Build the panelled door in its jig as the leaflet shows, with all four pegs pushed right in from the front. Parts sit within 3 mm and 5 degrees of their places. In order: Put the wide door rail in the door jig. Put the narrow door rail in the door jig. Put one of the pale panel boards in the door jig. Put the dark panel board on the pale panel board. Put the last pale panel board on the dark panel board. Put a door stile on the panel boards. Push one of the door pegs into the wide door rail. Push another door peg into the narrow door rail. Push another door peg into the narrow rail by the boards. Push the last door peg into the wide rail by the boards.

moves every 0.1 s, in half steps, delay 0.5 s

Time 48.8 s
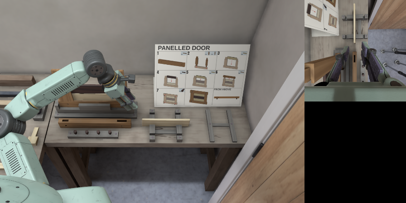C554 R492721407544590505500505400034e390700367

R572554512498498501500
R550540507498498501500
R527524505498498501500
R510510503
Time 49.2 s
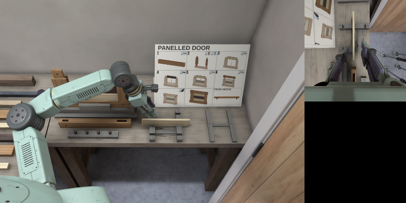C554 R513736408544590503500503400034e405704375

R503504501
hold
hold
R503508501
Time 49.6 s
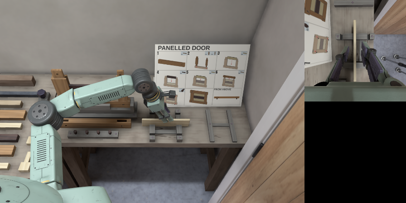C554 R528747410543590501500501400034e418708379

R509518501498500501500
R515532501
R519540499497500499500
R515538501
